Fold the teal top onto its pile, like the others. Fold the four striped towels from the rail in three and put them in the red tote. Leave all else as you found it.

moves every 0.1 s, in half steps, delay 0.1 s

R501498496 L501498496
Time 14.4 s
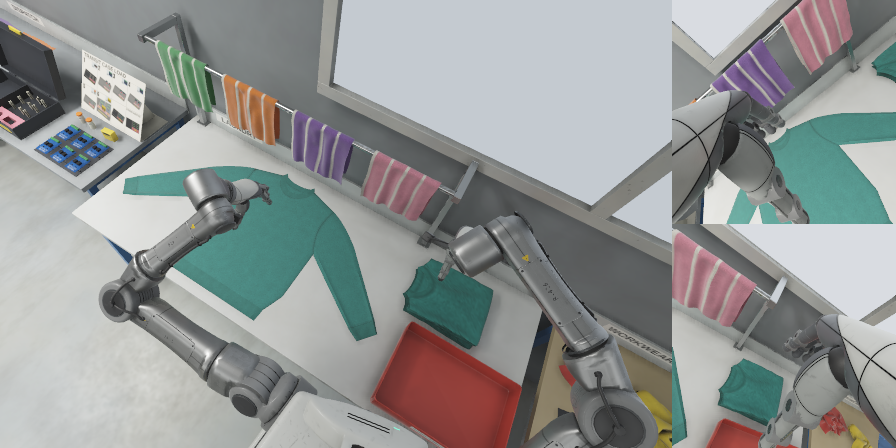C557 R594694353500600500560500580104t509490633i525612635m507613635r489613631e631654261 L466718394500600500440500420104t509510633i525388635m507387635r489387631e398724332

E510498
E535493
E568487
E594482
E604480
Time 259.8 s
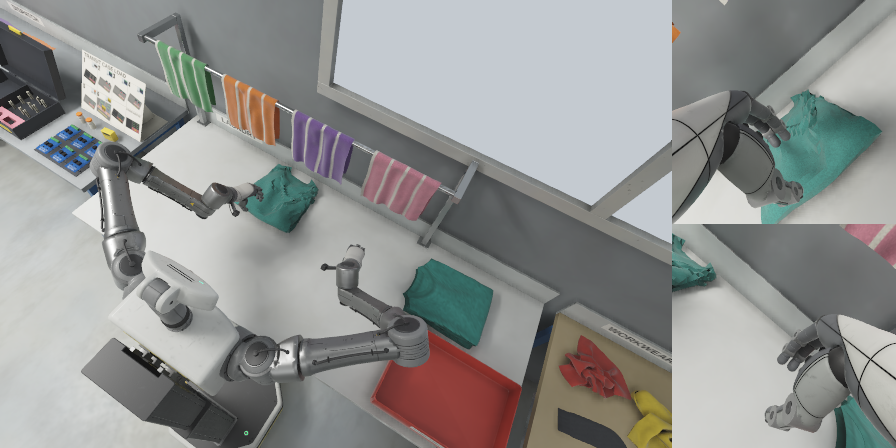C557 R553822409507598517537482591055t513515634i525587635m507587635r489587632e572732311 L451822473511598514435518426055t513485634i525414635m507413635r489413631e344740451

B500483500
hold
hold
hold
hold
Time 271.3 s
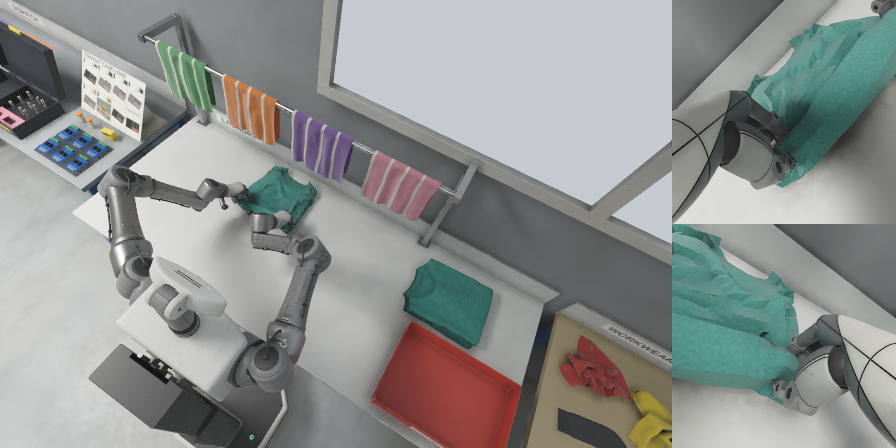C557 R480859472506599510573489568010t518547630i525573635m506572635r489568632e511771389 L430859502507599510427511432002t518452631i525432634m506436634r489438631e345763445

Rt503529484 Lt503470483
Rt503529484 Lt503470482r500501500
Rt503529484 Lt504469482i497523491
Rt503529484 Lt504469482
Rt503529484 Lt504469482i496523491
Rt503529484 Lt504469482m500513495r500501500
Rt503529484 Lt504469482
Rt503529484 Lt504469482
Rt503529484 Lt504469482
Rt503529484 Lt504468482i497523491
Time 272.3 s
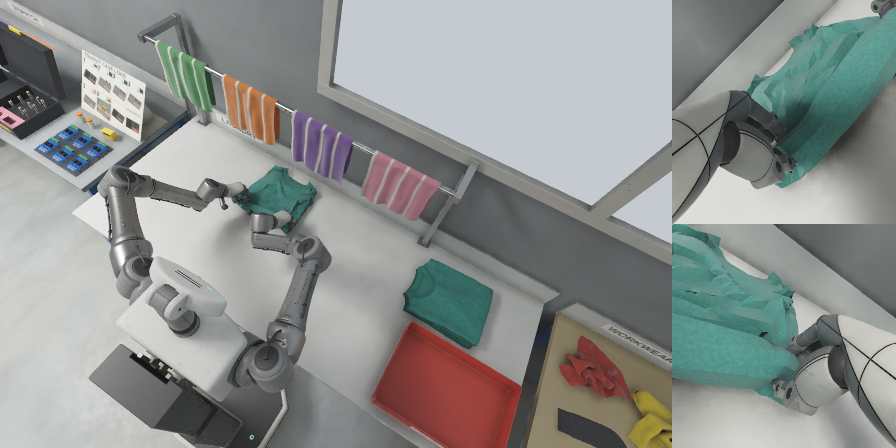C557 R480859471506599510573489568010t518547630i525573635m506572635r489568632e512771389 L431859502507599509427511432001t518452631i524432635m507437635r489439632e345762445

Rt503529484 Lt504468482
Rt503529484 Lt504468482
Rt503529484 Lt504468482i497524491r500501500
Rt503529484 Lt504468481
Rt503529484 Lt504468481m498514494
Rt503529484 Lt504468481i498524490
Rt503529484 Lt504468481
Rt503529484 Lt504468481m500513494
Rt503529484 Lt504467481
R506490491499494498500t503529484 L498492478497494499500t504467481
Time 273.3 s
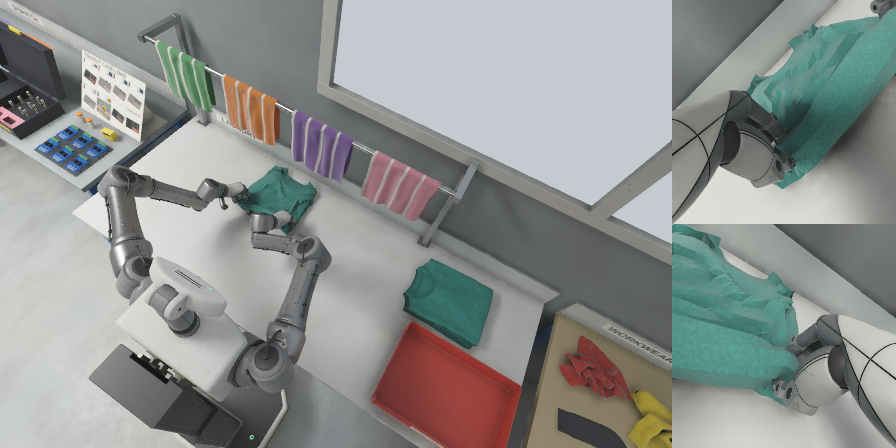C557 R480859471506599510573489568010t518547630i525573635m506572635r489568632e512771389 L431858502507599509427511432001t518452632i524432635m506437635r489440632e345762445

R516470481500484496500t503529484 L499474452494486494500t504467481r500501500
R526462477501480495500t503529484m500487495r500498500 L501470436495480491500t504467481
R529470475502478496500t503529484 L504474430494480490500t504468481
R531480479502478496500t503529484e545472485 L509482429493480488500t504468481
R531484481503476493500t503529484 L514484433493478488500t504468481
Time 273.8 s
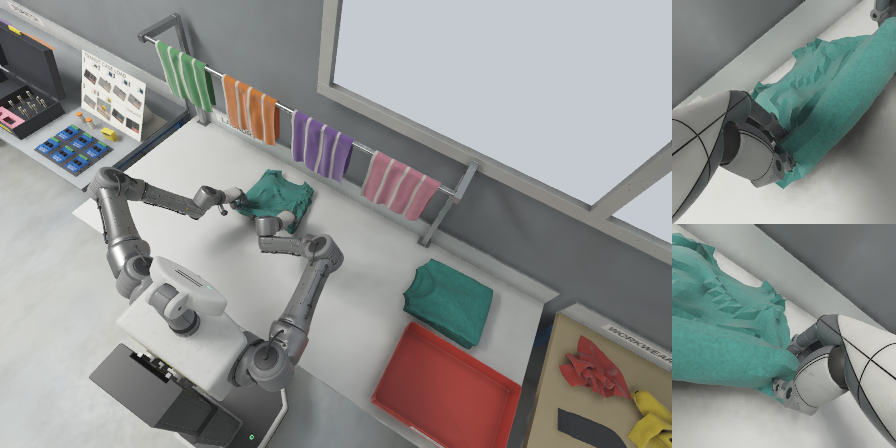C557 R486853467508599512561485578009t518547630i524573635m506571635r489567632e521764386 L431853489513599506439513422001t518452632i524432635m506437635r489441632e338761441

R530484484503476493500t503529484 L516486437493478488500t504468481
R533486485503478493500t503529484 L517486436493480488500t504468481e499510498
R534484487503478493500t503528484 L521484434493480488500t504468481
R532484488503478493500t503528484 L524484436491480489500t504468481i498525490
R533484489503478493500t503528484 L526486438491480489500t504468481
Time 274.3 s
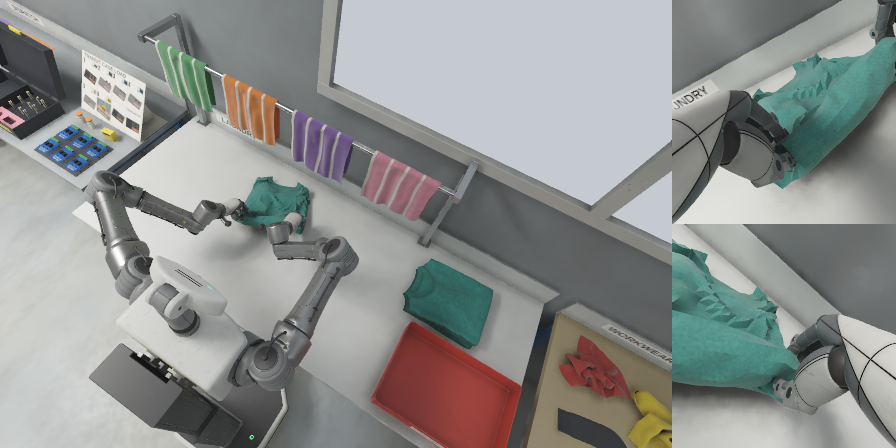C557 R494849464512598517542479588009t518547630i524573635m506571635r489567632e532758382 L436849472523597503457513411000t518451631i524432635m506437635r489441632e334763439

R534484491503478493500t503528484e533482478 L529486440491480489500t504468481
R534484491503478493500t503528484e530482480 L533486443491482489500t504467481m500514494
R535484493504478491500t503528484e530486480 L536486443489482490500t504467481
R535486495504478491500t503528484m500487495e531488479 L539484444489482490500t504467481r500501500
R534486498502478492500t503528485e531490479 L540484446489482490500t504467480
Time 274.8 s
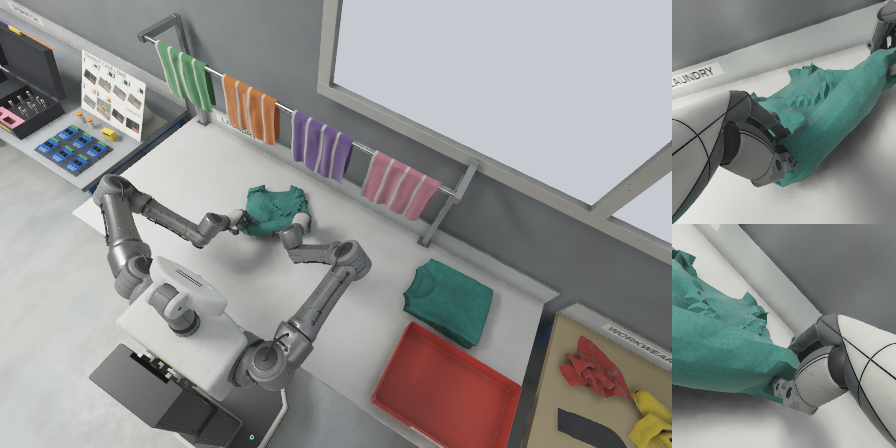C557 R503846463516596522522474594008t518548630i524573635m506571635r489567632e541753376 L445846457532595500475508404000t518451632i526433636m506437636r489441632e338770441

R533484501502478492500t503527485e529490478 L543486448489482490500t504467480
R532486499502478492500t503527485e524490481 L545486451489482490500t504467480
R525490499501484495500t503527485 L532490464493486492500t504467480
Rt503527485 L516490483t504467480
R502498496t503527485 Lt504467480
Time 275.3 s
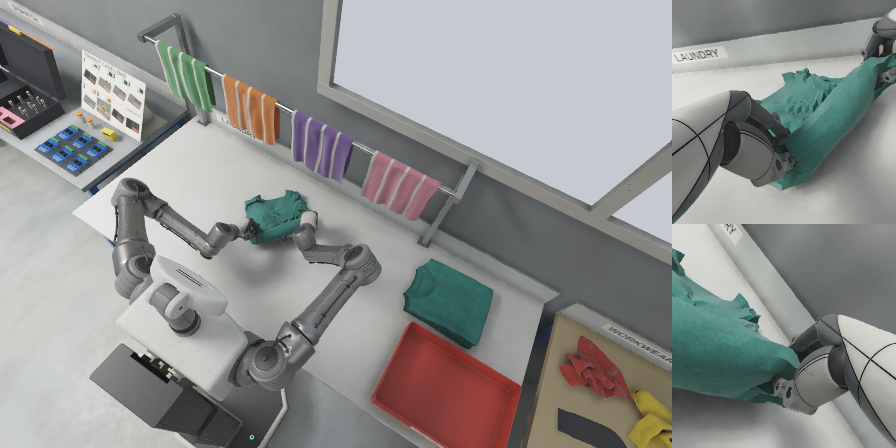C557 R511843463518595526504472596008t519548630i524573635m506571635r489567632e548749371 L455843446540592497490501400000t518451632i527433636m506437636r489441632e348778444

Rt503527485 Lt504467480
Rt503527485 Lt504467480
Rt503527485 Lt504467480
Rt503527485 Lt504467480
Rt503527485 Lt504467480
Rt503527485 Lt504467480
Rt503527485 Lt504467480
Rt503527485 Lt504467480
Rt503527485 Lt504467480
Rt503527485 Lt504467480
R506494499502494499500t503527485 L508494490497498499500t504467480
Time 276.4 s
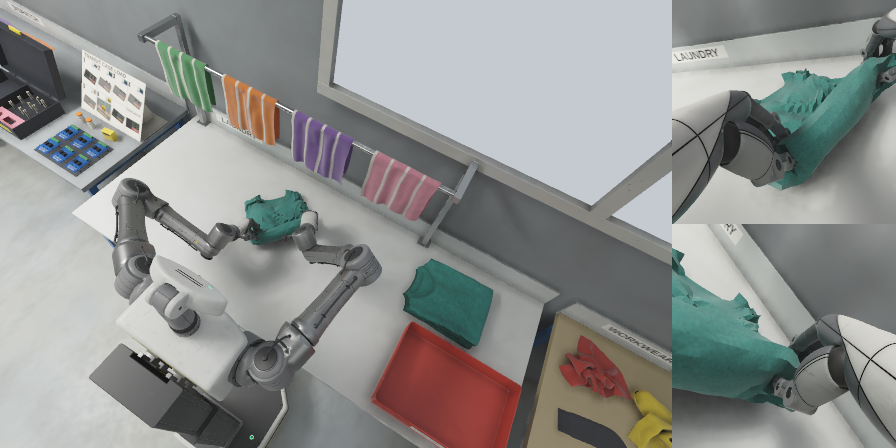C557 R511843463518595526504472596008t519548630i524573635m506571635r489567632e548749371 L455843446540592497490502401000t518451632i527433636m506437636r489441632e349778444

R518486503504486495500t503527485 L528486476492490495500t504467480
R531480505505480492500t503527485 L547480465490484492500t504467480e554526516
R536482506504478491500t503527485 L555482460489482490500t504467480e569528517
R535484507501478490500t503527485 L556486461487482489500t504467480
R531486509501478490500t503527485 L554488465487484489500t504467480
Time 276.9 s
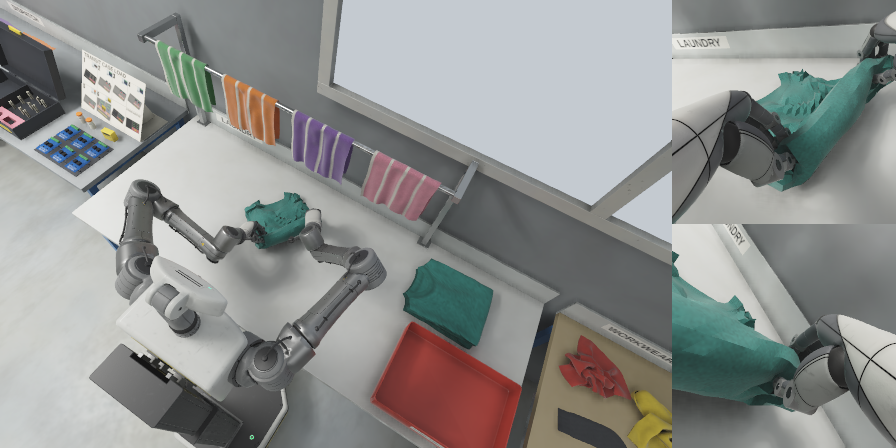C557 R516840465519593531491470595008t519548630i524574635m506572635r489567632e552749367 L463840440545589496500495400000t518451632i527433636m506437636r489441632e358783447

R528490511503478489500t503527485 L555492467488484491500t504467480
R529494513503478489500t503527485 L559494469486482492500t504467480e573528505
R530498515501478490500t503527485 L561496473485484490500t504467480e568534496
R530498515501478490500t503526485 L563498476485484490500t504467480e559554485
R528498516503480489500t503526485 L560500480486484492500t504467480e561554482
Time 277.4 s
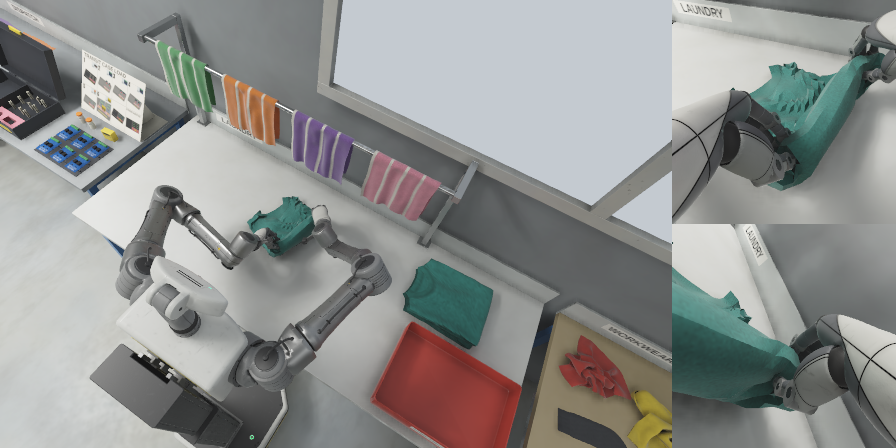C557 R524838469522591536469472591008t519549630i524574635m506572635r489567632e556750363 L478838432553584492514481403000t518451632i527433636m506437636r489441632e376791448

R526498517502480487500t503526485 L560498483488482496500t504467480e572534487
R523496519500480488500t503526486 L562498483490482499500t504467480
R522498522500480488500t503526486 L564498487491482501500t504467480
R522498522502480487500t503526486 L565498491490482499500t504467480
R521498523502478487500t503526486 L564496494490482499500t504467480e572506484
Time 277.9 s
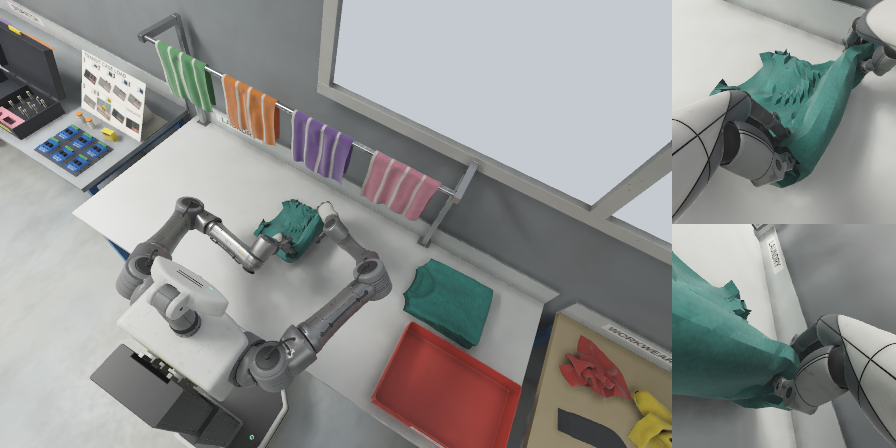C557 R531838475525588540450476583008t519549630i524574635m506572636r489567632e557756362 L495838428557582491529470409000t518451632i527433636m506437636r489441632e395801443

R519496524502478487500t503526485 L563496497490482499500t504467480e572502484
R517498525499480487500t503526485i498474491 L564496498490482499500t504467480e570502481
R516498526500484488500t503526486 L563498504492484498500t504467480e566498481
R515494528t502526486 L561498508t504467480
R511498522t502526486 L552496508t504467480
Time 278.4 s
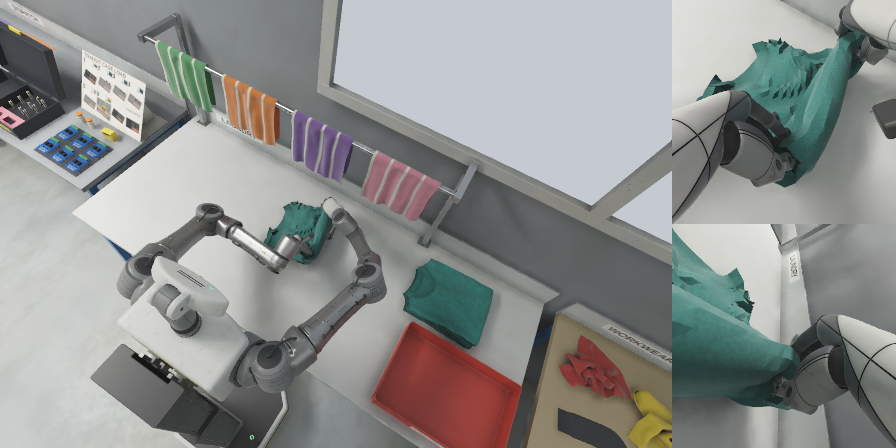C557 R537838482527585545434483573008t519549629i523574636m506572636r489567632e555765363 L513838428559581493543461419000t518451632i527433636m506437636r489441632e414802439

R503496512t502526485 L528496504t504467480
Rt503526485m500486494 Lt504467480
Rt503526485 Lt504467480
Rt503526485 Lt504467480
Rt503526485 Lt504467480
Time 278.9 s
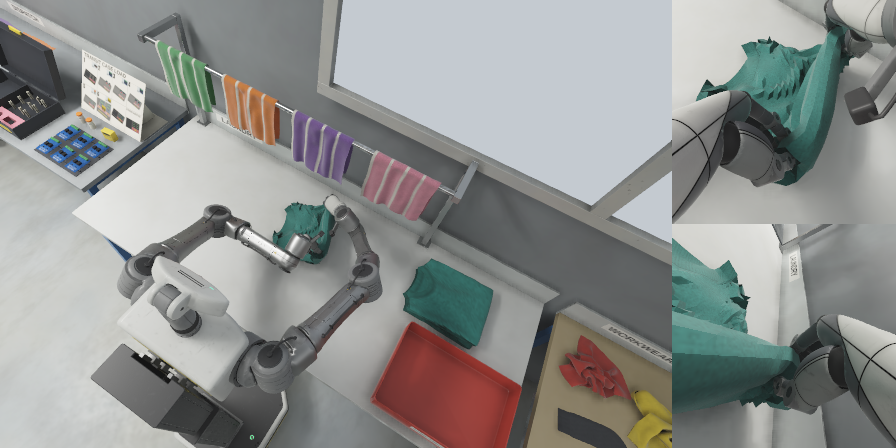C557 R538838485527585545433483572008t519549630i523574636m506572636r489567632e553768365 L520838429559580493544461419000t518451632i527433636m506437636r489441632e420801437

Rt503526485 Lt504467480
Rt502526485 Lt504467480
Rt502526485 Lt504467480
Rt502526485 Lt504467480
Rt502526485 Lt504467480
R500496500t502526485 L499496498t504467480
R511496498t502526485 L509496499t504467480
R524498497502500499500t502526485 L521496499503502501500t504467480
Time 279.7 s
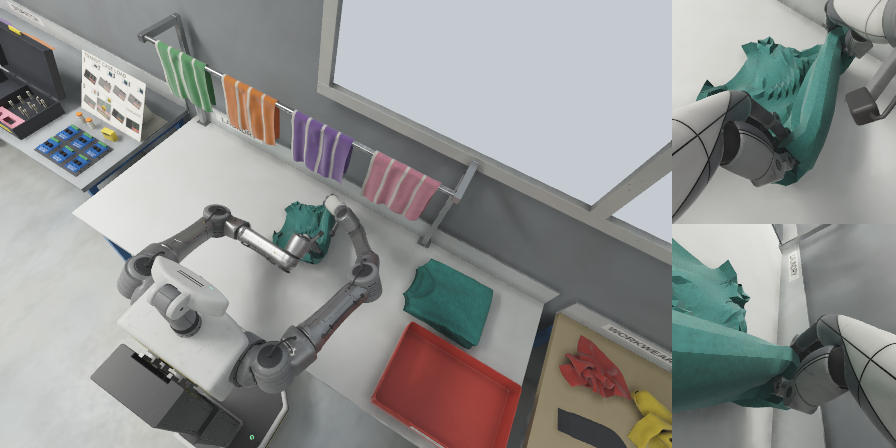C557 R539838485527585545433483572008t519549629i523574636m506572636r489567632e553768365 L521838430559580494544461419000t518451632i527433636m506437636r489441632e420801437

R537498496503500498500t502526485 L528496500t504467480
R545498496503502498500t502526485 L535496500502502499500t504467480
R549496496503502498500t502526485 L538496501502504499500t504467480
R550496498505502497500t502526485 L538496501503504498500t504467480
R549496496505502497500t502526485 L538494501t504467480
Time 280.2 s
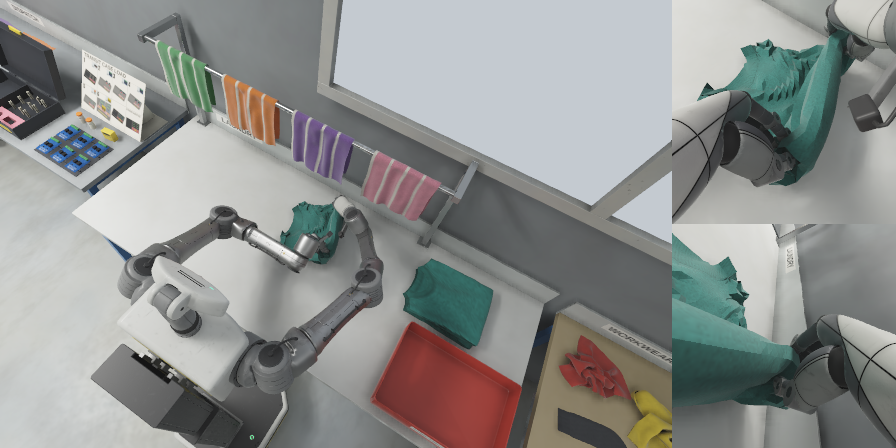C557 R550838484529583547434482573007t519549629i523574636m506572636r489567632e555772362 L529838430558581493542463417000t518451632i527433636m506437636r489441632e426799435

R549496496504502500500t502526485 L536494502503502498500t504467480e536482490
R545496496504502500500t502526485 L536494502504504500500t504467480
R538496498503502498500t502526485 L532494502t504467480
R531496497503502498500t502526486 L523496500502502499500t504467480
R524494497t502526486 L517496501t504467480
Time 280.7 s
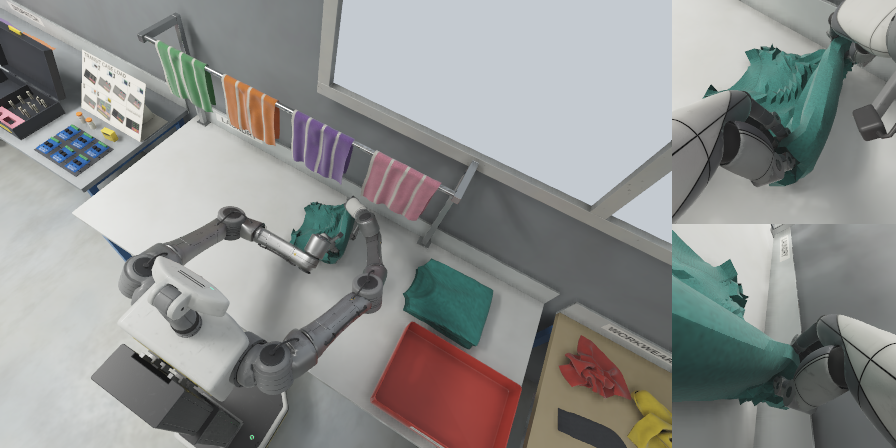C557 R563837484530581549435480573007t519550629i523574636m506572636r489567632e556777359 L539838431558581494540465416000t518451632i527433636m506437636r489441632e434796432

R511496498t502526485 L509496499t504467480
R502496499501500497500t502526485 Lt504467480
Rt502526485 Lt504467480
Rt502526485 Lt504467480
Rt502526485 Lt504467480
Rt502526485 Lt504467480 B500498500
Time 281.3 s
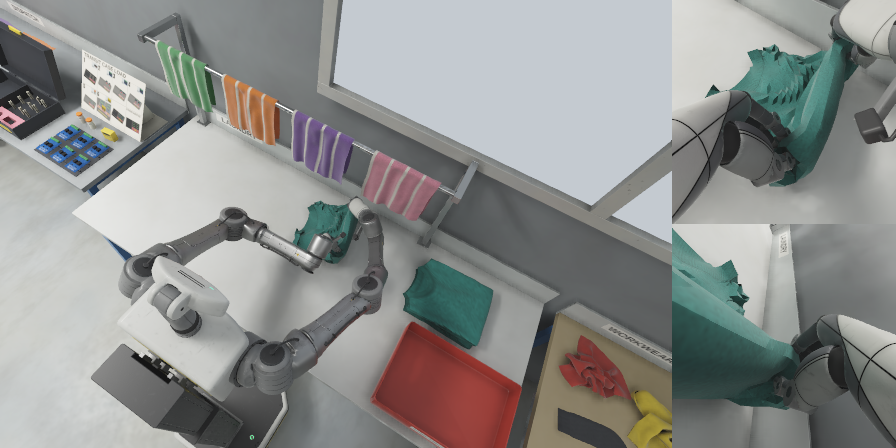C557 R565837484531581550435480573007t519550629i523574636m506572636r489567632e556779359 L541837431559581494540465415000t518451632i527433636m506437636r489441632e436795431

Rt502526485 Lt504467480 B500492500
Rt502526485 Lt504467480 B500481500
Rt502526485 Lt504467480 B500469499
Rt502526485 Lt504467480 B500457499
Rt502526485 Lt504467480 B500448499
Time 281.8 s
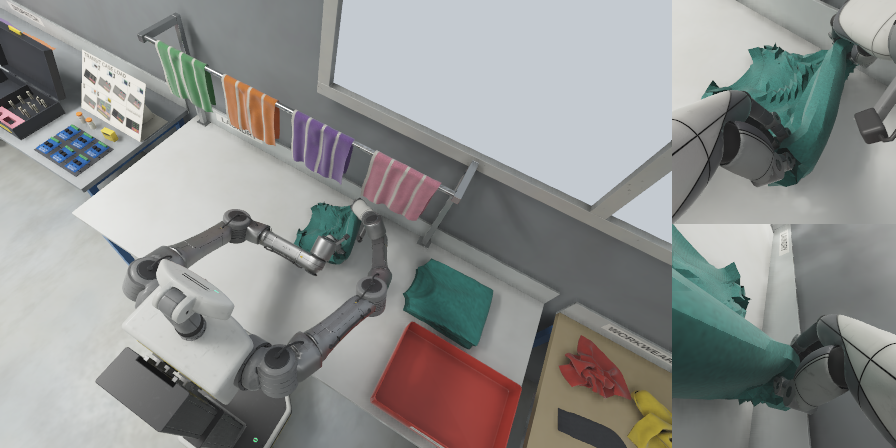C557 R571837481532581550435481573007t519550629i523574636m506572636r489567632e563779355 L546837428559580494540464415000t518451632i527433636m506437636r489441632e443795427

Rt502526485 Lt504467480 B500442499
Rt502526485 Lt504467480 B499438498
Rt502526485 Lt504467480 B499436498
Rt502526485 Lt504467480 B500437499
Rt502526485 Lt504467480 B500441499
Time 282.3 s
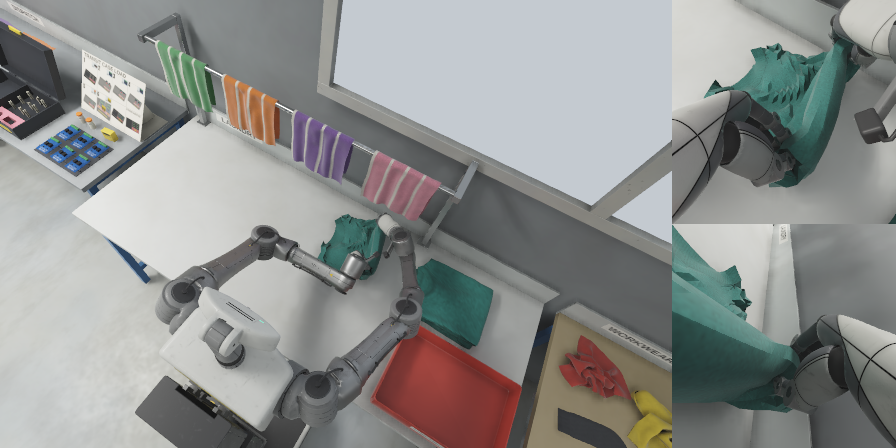C557 R599837463532581550435480574007t519550629i523574636m506572636r489567632e589779338 L574837410559581494540465415000t518451632i527433636m506437636r489441632e469795410

Rt502526485 Lt504467480 B500447499
Rt502526485 Lt504467480 B500455499
Rt502526485 Lt504467480 B500465499
Rt502526485 Lt504467480 B499476499
Rt502526485 Lt504467480 B500488499
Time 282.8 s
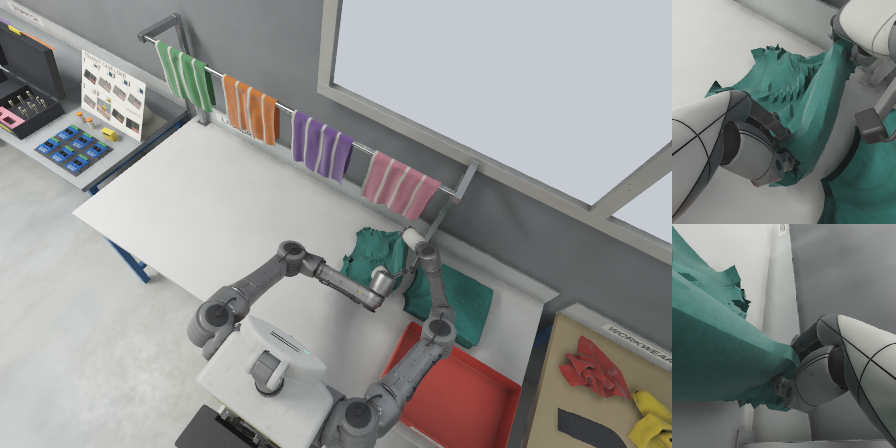C557 R622837448532581550436480574007t519550629i523574636m506572636r489567632e611779324 L597837396558581494539465415000t518451632i527433636m506437636r489441632e492795397

Rt502526485 Lt504467480
Rt502526485 Lt504467480
Rt502526485 L497498499t504467480
Rt502526485 L501498494502502499500t504467480
Rt502526485 Lt504467480
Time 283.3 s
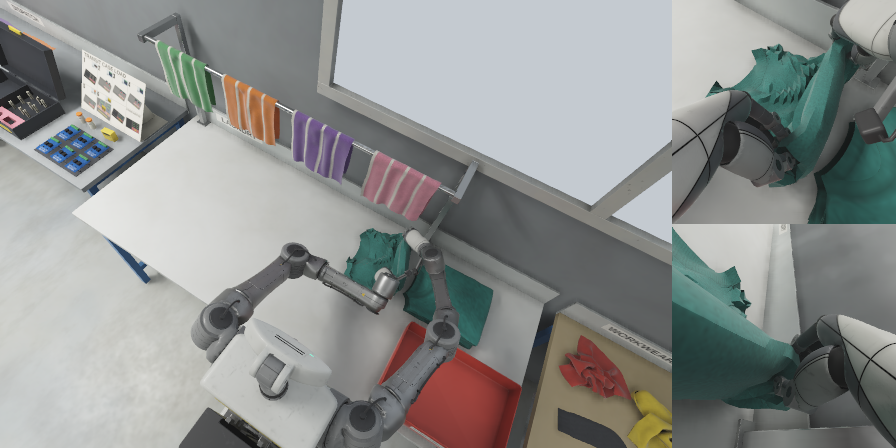C557 R624837447532581549435480574007t519550629i523574636m506572636r489567632e614779322 L599837395559581494539465415000t518451632i527433636m506437636r489441632e495795395

Rt502526485 Lt504467480
Rt502526485 Lt504467480
Rt502526485 Lt504467480
Rt502526485 Lt504467480
Rt502526485 Lt504467480
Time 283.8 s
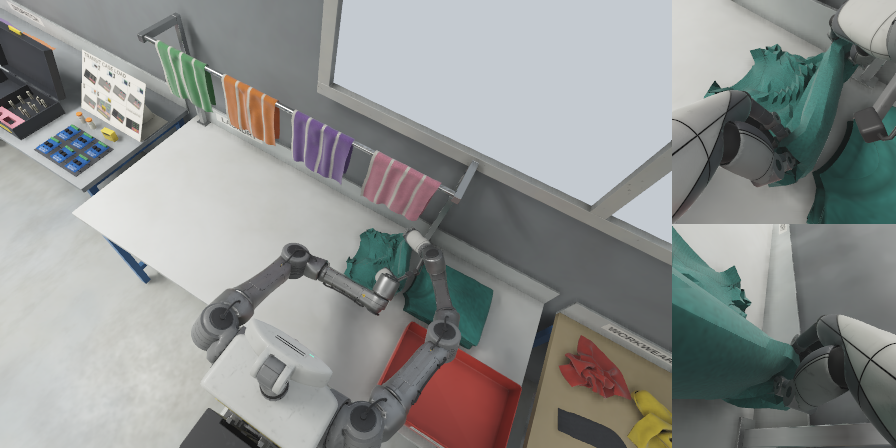C557 R624837447532581549436480574007t519550629i523574636m506572636r489567632e614779322 L600837394559581494539465414000t518451632i527433636m506437636r489441632e495795395

Rt502526485 Lt504467480
R500492496t502526485 L497494499t504467480
R505486492t502526485 L497488499t504467480
R509480492501500502500t502526485 L497480499t504467480
R511478491t502526485 L496478498502502499500t504467480
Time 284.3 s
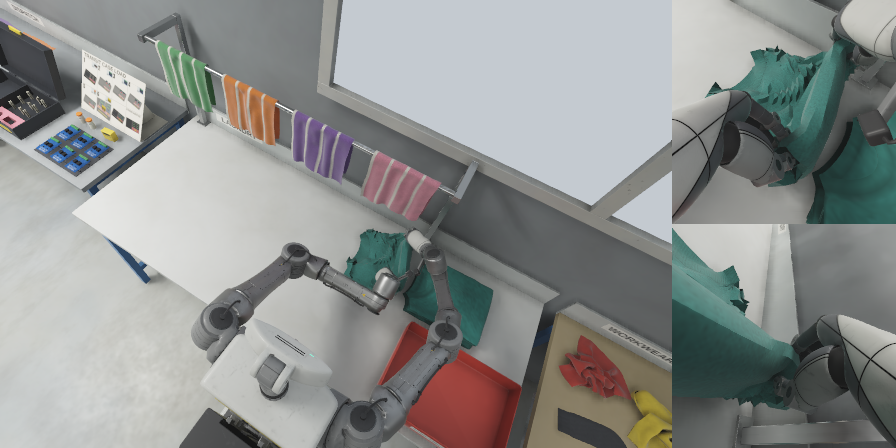C557 R626836446532581550436480574007t519550629i523574636m506572636r489567632e615778321 L600836394559581494539465415000t518451632i527433636m506437636r489441632e495795395

R513478490501502502500t502525485 L496478498t504467480
R514478489t502525485 L499478498t504467480
R511480491501500502500t502525486 L499480498t504467480
R507484493t502525486 L497484499502502499500t504467480
R504490495t502525486 L497488499t504467480
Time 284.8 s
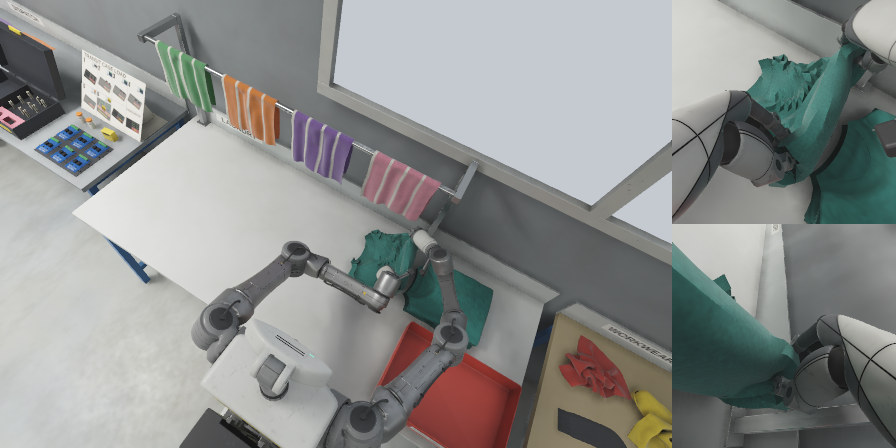C557 R629831444531581550437478574007t519550629i523574636m506572636r489567632e618775319 L600831394559581494538466414000t518451632i527433636m506437636r489441632e495793396

Rt502525486 Lt504467480
Rt502525486 Lt504467480
Rt502525486 L496498498t504467480
Rt502525486 Lt504467480
Rt502525486 Lt504467480
R494496499t502525486 Lt504467480
R492494498t502525486 L493496500t504467480
R492494498t502525486 Lt504467480
